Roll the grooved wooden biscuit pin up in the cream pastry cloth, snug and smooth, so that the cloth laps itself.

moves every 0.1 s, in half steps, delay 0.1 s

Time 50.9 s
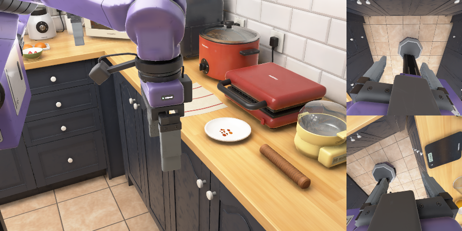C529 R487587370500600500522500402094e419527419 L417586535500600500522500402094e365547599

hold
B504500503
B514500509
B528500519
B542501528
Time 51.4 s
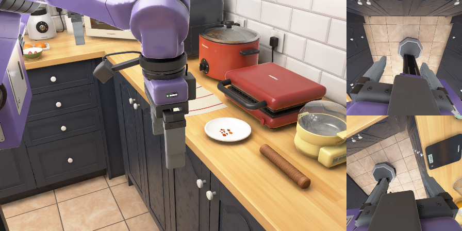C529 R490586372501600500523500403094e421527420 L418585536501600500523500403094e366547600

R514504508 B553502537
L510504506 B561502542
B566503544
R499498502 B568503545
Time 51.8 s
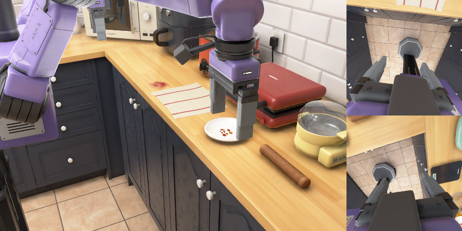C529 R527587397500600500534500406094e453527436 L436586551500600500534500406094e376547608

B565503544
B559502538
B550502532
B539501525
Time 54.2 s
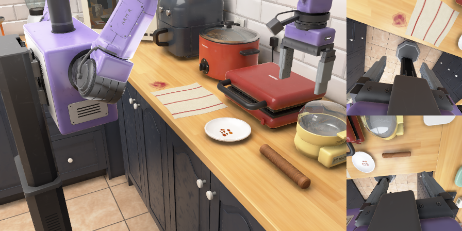C529 R565587431500600500547500412094e486527460 L459588573507600502555498416094e387547619

L564522521504470470500e500500500
L572522523501466466500e502502501
L579522523499464462500e502504504
L586520522495462458500e503504502
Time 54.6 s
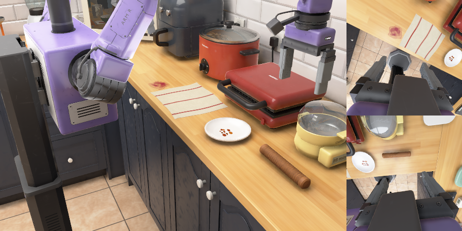C529 R565587431500600500547500412094e486527460 L471592577524597506568488428094e387547619

L591518518489462455500e505504503
L593516515484462452500e502504504
L593514507476462449500e502504504
L591512499470464448500e504506505
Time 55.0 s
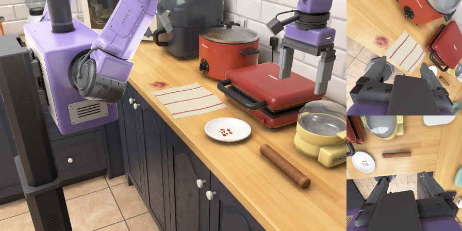C529 R565587431500600500547500412094e486526460 L487595580548588507576463447094e389548619

L587508490463468448500e504506505
L581506480456474449500e504506505
L572504468446480453500e504506505
L560502456440488456500e504508505
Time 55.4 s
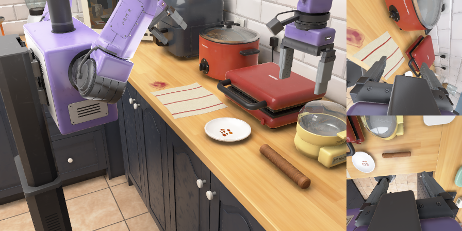C529 R565587431500600500547500412094e486526460 L501596577571571498568432473094e390548620

L546498444434496462500e504508505
L534494434431504467500e504508505
L520488426431516472500e503506502
L501480418438528476500e503504502
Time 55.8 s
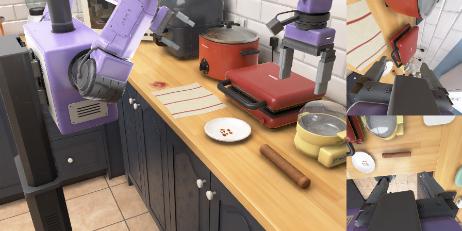C529 R565587431500600500547500412094e486526460 L508596568582552478554416500094e391549620

L482476411448544479500
L461476408462558485500e501498498
L441488415483568490500e500494496
L419510428504576498500e498488492
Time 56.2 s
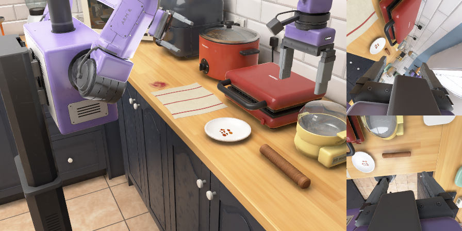C529 R565587431500600500547500412094e486527460 L503592552574531440546412512094e391549620

L406538450525576505500e497488494
L403562481540572511500e499490495
L404582514552564518500e500488493
L411594546562554524500e500488493
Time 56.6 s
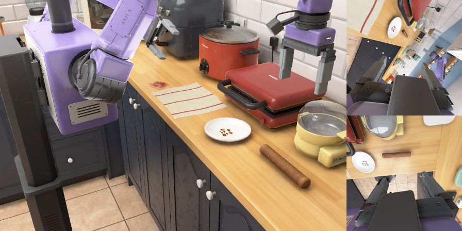C529 R565587431500600500547500412094e486526460 L487600546543546422547415476094e390547619

L418598573567544527500e498488492
L430592596572534528500e498488492
L439582613574524529500e500490493
L451568624573516526500e501490491
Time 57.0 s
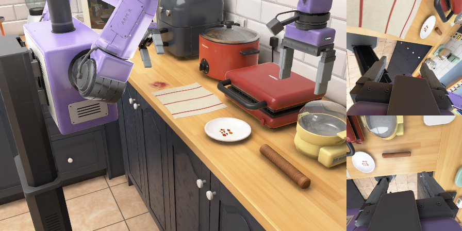C529 R565587431500600500547500412094e486526460 L474616560517579441549441436094e390546618

L463554629570510522500e500490493
L471538626565504519500e501490491
L477526619560502516500e501490494
L483514606553498512500e501492494
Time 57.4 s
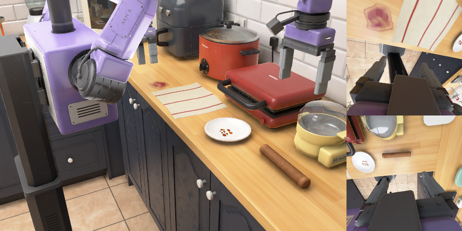C529 R565587431500600500547500412094e486527460 L469624579505596471551472419094e389545618

L488506588544498507500e500492496
L492500569534498506500e500494496
L494498550526498503500e500494496
L497498529
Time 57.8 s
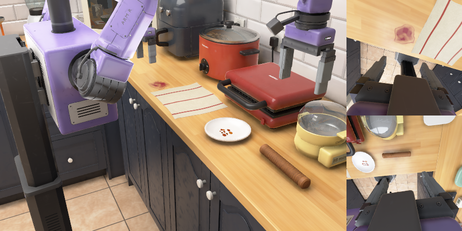C529 R565587431500600500547500412094e486527460 L467625595500600497553497415094e389544617

hold
hold
hold
R500526507500524500495 L500504500500500500493
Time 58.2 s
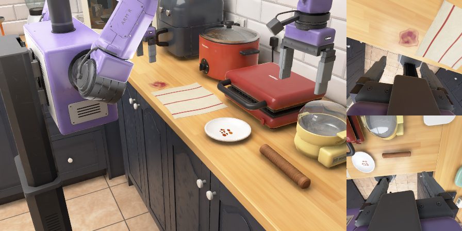C529 R565587431500600500547500412094e486527460 L467625596500600500553500415094e389544617

R501554514500550500490 L500508500500500500484
R501582522500574500500 L499514502
R500590523500582500495 L502516501500502500487
R500594523500584500500e523530548 L502520501
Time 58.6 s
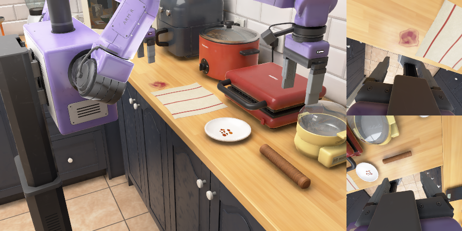C529 R566598434500600500514500401079e489529465 L467627597500600500553500415065e390544617

R500592523500584500495e526534547 L500520500500500500487
R501590522500586500500e527536546 L498522499
R501588522500586500496e525536540 L498522499500500500490
R501588522500584500500e526536536 L500522500
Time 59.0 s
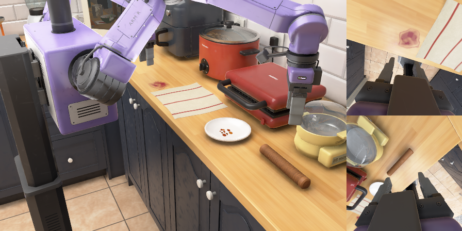C529 R566614438500600500463500407070e493535473 L467630597500600500553500415042e391545618

R500588523500582500500e524538535 L500520500500500500493
R500590523500582500500e525542533 L500516500
R499594525500582500500e526546531 L500514500500500500495
R500590523500578500500e523546527 L500512500
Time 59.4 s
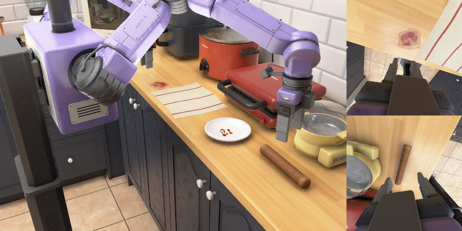C529 R566627441499600500428499431070e497540477 L467633597500600500553500415030e392545618

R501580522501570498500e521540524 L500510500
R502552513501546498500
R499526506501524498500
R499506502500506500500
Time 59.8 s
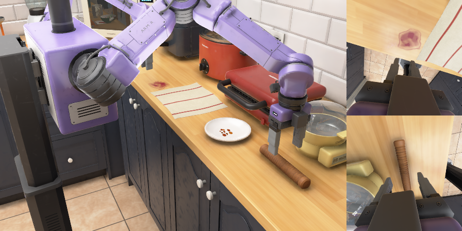C529 R566640445500600500407500463070e501548482 L467635597500600500553500415030e393546618

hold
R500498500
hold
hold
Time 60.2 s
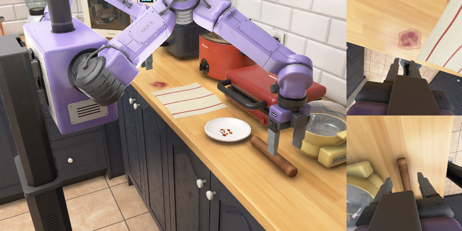C529 R566640445500600500407500464070e501548482 L467635597500600500553500415030e393546618

R498500503
R487508530
R477518556500500500494
R472534569
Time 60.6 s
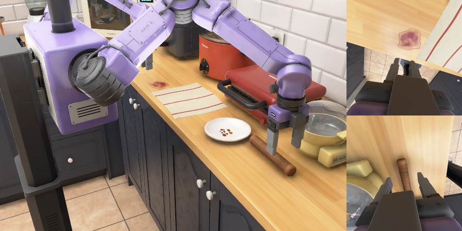C529 R565641447500600500407500464068e500548482 L467635596500600500553500415030e393546618

R474548561500500500490
R484560539
R493562517
R499544502
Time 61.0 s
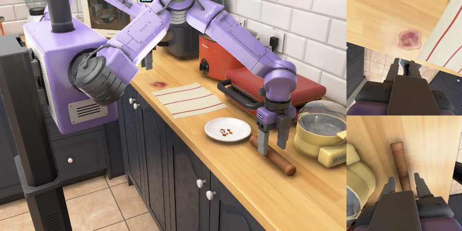C529 R561651457500600500407500464054e498550488 L467635597500600500553500415030e393546618

R501524498
hold
R499500502500500500460
R499498502500500500460
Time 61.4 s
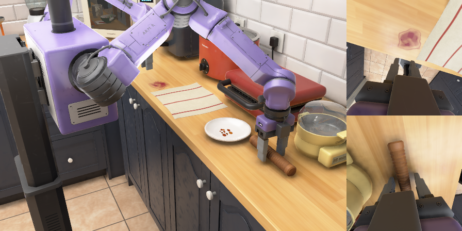C529 R561654457500600500407500464052e499552488 L467635597500600500553500415030e393546618

R500498500500500500460
R501500498500500500490
R500500500500500500490
R498500499500500500490
hold
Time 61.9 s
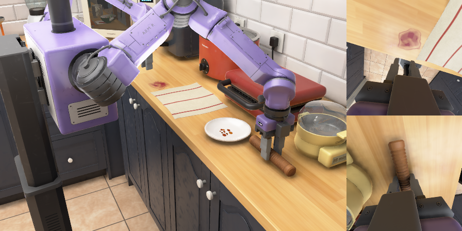C529 R561654457500600500407500464031e499552488 L467635597500600500553500415030e393546618

hold
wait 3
Re502488485
Re504468456
Re509452429
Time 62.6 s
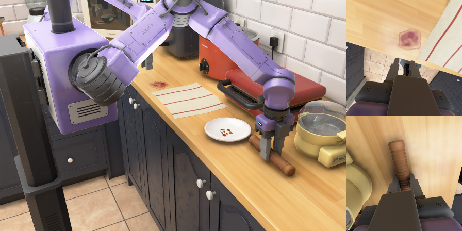C529 R561654457500600500407500464031e499550486 L467635597500600500553500415030e393546618

Re509450413
Re509454408
Re508464406
Re509470404
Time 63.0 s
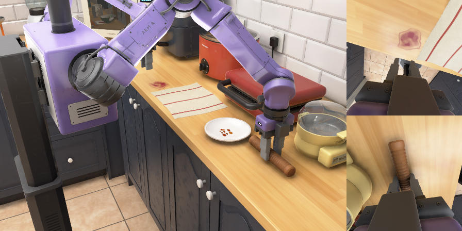C529 R561654457500600499407500464031e501542471 L467635597500600500553500415030e393546618

Re509478404
Re508486403
Re507494405
Re507502405
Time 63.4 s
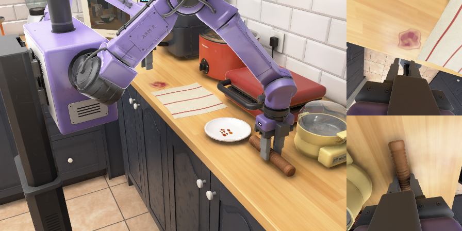C529 R561654457500600500407500464031e502539455 L467635597500600500553500415030e393546619

Re505508404
Re505514404
R500500500e505522404
Re503530403
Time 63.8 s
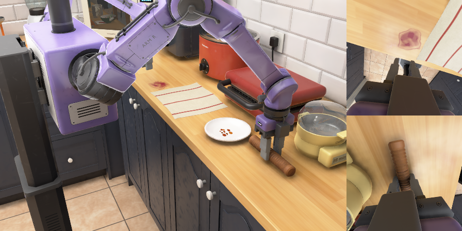C529 R561654457500600500407500464031e503541439 L467635597500600500553500415030e393546618

R499486502e495526416
R498458503e482504443
R484436520e471476478
R461436551e466458510
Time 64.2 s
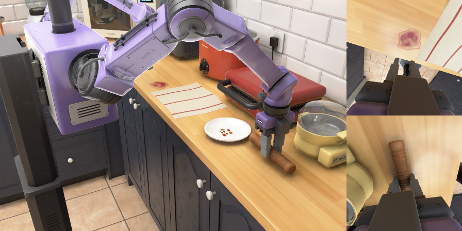C529 R561648458500600501407500464031e501542428 L467635596500600500553500415030e393546618

R435454585e468452535
R416474609e472454556
R407486622500498500500e475458567
R403494627e477464575
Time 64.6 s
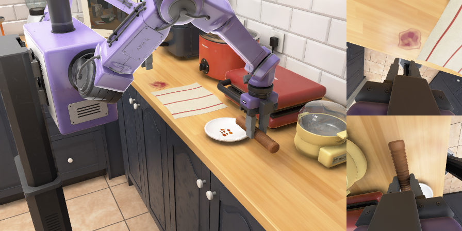C529 R548642474500600500407500464031e495534436 L467635597500600500553500415030e393546618

R404496629e480470579
R409498632e483478585
R414500637e486486591
R422502642502498501500e488496597
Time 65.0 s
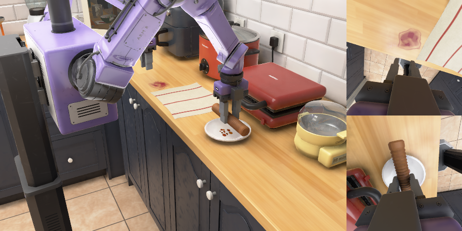C529 R535642494501600500407501463031e493530447 L467635597500600500553500415030e393546618

R427504645e487504601
R433504648502498501500e486512603
R434506649e486518603
R436506650e484526604
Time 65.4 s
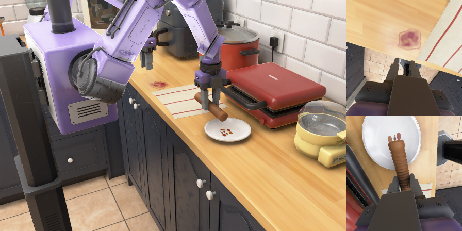C529 R522642518500600499407500462031e490530464 L467635597500600500553500415030e393546618

R436506650502498501500e480532602
R437504648e478536598
R442504635e474536589
R454502607e473532575
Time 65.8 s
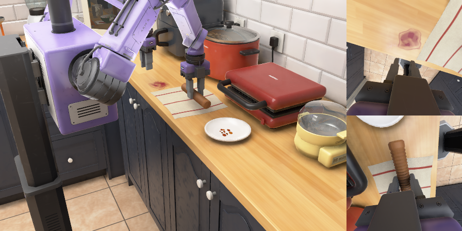C529 R511643546500600499408500462031e486536485 L467635597500600500553500415030e393546618

R469502574
R484500539
hold
hold
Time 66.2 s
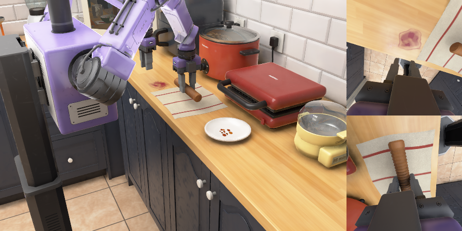C529 R506644556500600500408500461031e483539492 L467635597500600500553500415030e393546618

hold
hold
R498516511
R495530520
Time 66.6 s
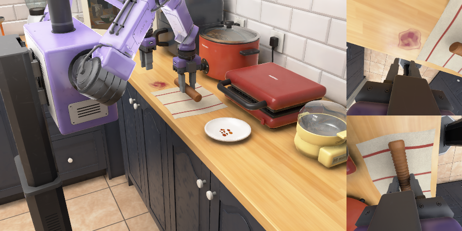C529 R507644556500600500408500461031e483539492 L467635597500600500553500415030e393546618

R494540522500502500500 L500500500
R494538518
R497532510e510522515
R497528505e514518508
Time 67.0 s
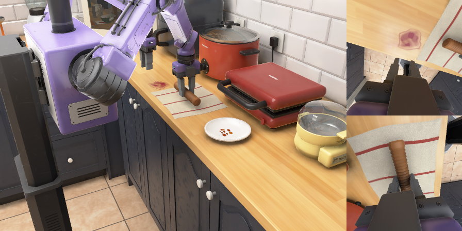C529 R506651559500600500407500462031e483544497 L467635597500600500553500415030e393546618

R499518502
hold
hold
hold
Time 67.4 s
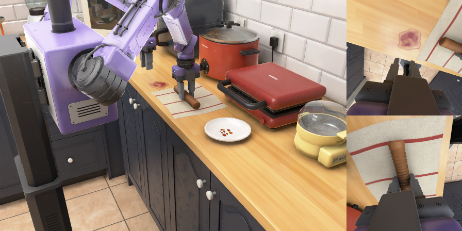C529 R506653560500600500407500462031e485546497 L467635597500600500553500415030e393546619

hold
R501498498500500500521
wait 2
R498500499
hold
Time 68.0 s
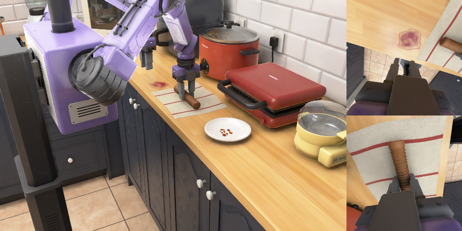C529 R506653559500600500407500462031e485546497 L467635597500600500553500415030e393546619

hold
R500500500
hold
R500484500
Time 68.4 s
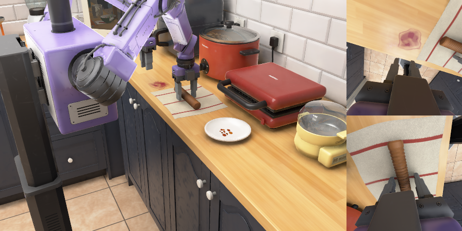C529 R506653559500600500407500462052e485546497 L467635597500600500553500415030e393546618

R499456497
R497436485500488500497 L502504492500498500500
R493434464500468500500 L509514477500496500500
R488452437500444500495 L515526462502492501500
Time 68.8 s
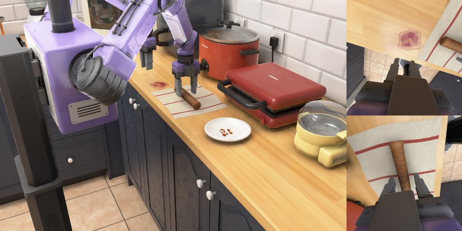C529 R505646558500600500409500459049e484540493 L467635596500600500553500415030e394546618

R485472418500424500500e525458417 L522534450502488501500e556490486
R483488405499414502495e533468411 L525538445500486500500
R480498403499410502500e537476408 L525540441500486500500
R474508409497408501495e534486421 L524540442500486500500
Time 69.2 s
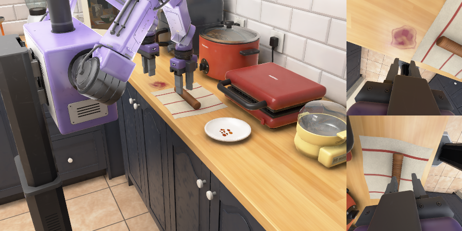C529 R503641547500600501429501429040e487535482 L470640589499600501558501419030e402544616

R470524420498408499500e535498435 L523540444501488498500
R467540433498412499495 L521536448499488497500
R468550444499420502500 L519532455498490499500
R474542462499438502500 L514522469498492499500
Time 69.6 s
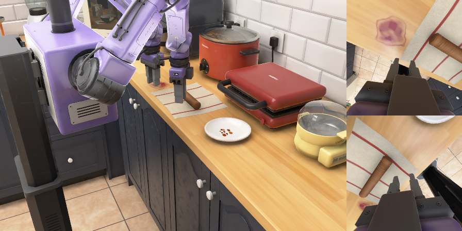C529 R498645531500600500482500402030e494534469 L474648578500600501565501424030e416543610

R484526479499464502500 L507512483
R492508493500486500500
hold
hold
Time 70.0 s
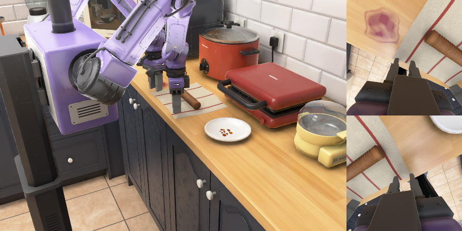C529 R495650527500600500504500400030e495535468 L476650575500600500567500426030e419543609

R500500500
R503508499 L500506500
R503520499500502500500 L502518501500502500500
R500528500 L500528500
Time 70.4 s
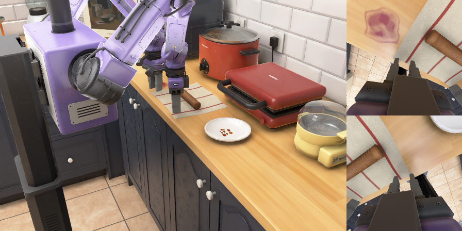C529 R495650527500600500504500400030e495536469 L476650575500600500567500426030e419543609

R500530500 L502530501
R500526500 L500526500
R500522500 L500520500
R498516499 L500514500
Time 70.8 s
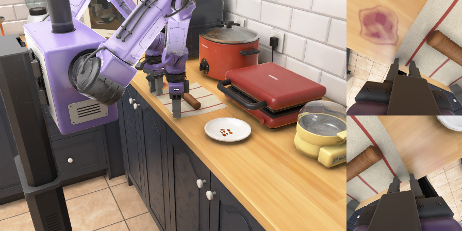C529 R495655527500600500503500400030e496537472 L476655576500600500566500425030e422545609

L500508500
R499506502 L500506500
R500506504e508508502 L502506497
R500506507499500502490 L505506496500500500490e506506501
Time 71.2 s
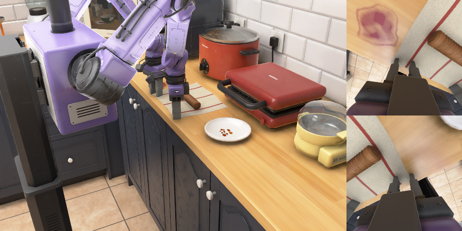C529 R495656527500600500503500400030e496537473 L476656575500600500566500425030e423545608

R499506509500500500490 L506506494500500500490e509508501
R500506507500500500496 L505506496499500502496
R502506508 L506506494
R502506508499500502493 L506506494499500502493
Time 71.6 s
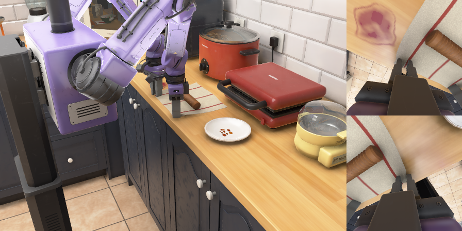C529 R495656529500600500503500400017e497538473 L477656574500600500566500425016e424546609

R501506510 L508506493
R502506508500500500497 L507506495500500500497
R501506510500500500500 L507506495
R500506507500500500495 L505506496
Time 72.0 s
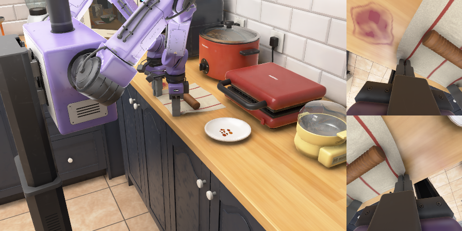C529 R495656530500600500503500400005e497539474 L478656573500600500566500425006e425546608

R500506507 L505506496
R501506505
L504506498500500500490
hold
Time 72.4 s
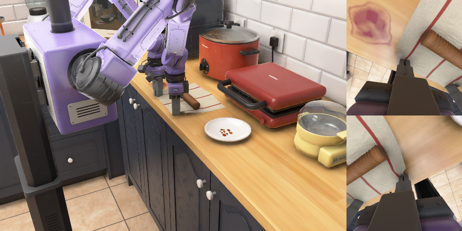C529 R495656531500600500503500400002e497539474 L478656573500600500566500425001e425546607

R501506503
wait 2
R494502499 L494502499
R487498495 L487496495
R475494490 L475494490
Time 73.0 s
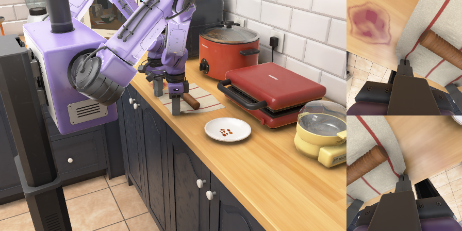C529 R495656531500600500503500400002e496538474 L478656572500600500566500425001e425545607

R468490488 L467490485
R462486485 L462486485
R466482487 L467482485e478486501
R481476493 L482474492e477490503
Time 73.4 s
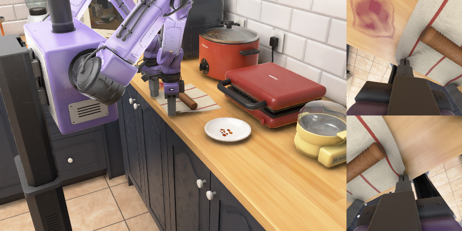C529 R489654529500600500503500400002e493535474 L473654570500600500566500425001e422542607

R499468502 L501468498
R520460509 L521460508
R538454515e514500469 L538456515
R552456521e520508474 L552456521
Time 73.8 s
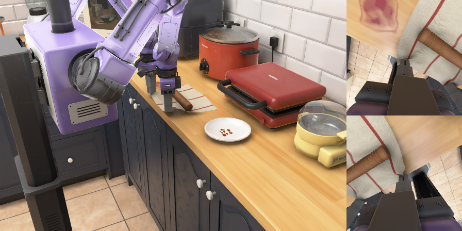C529 R489649529500600500503500400002e493534470 L473648570500600500566500425001e418541607

R564462525e523514481 L562462524
R569478528e524518495 L569476528
R569490528e523524504 L569490528
R566504526e524526511 L566506526
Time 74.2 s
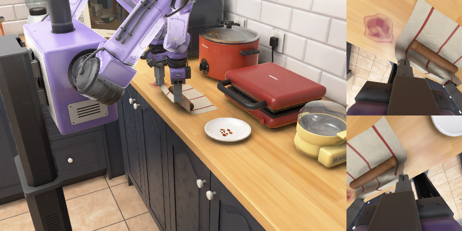C529 R500643533499600500503500400002e497537468 L483642574500600500566500425001e421543607

R559514522e523528516 L559514522
R549518519e520526516 L549518519
R539518516e517524514 L539518516
R530516513 L530516513
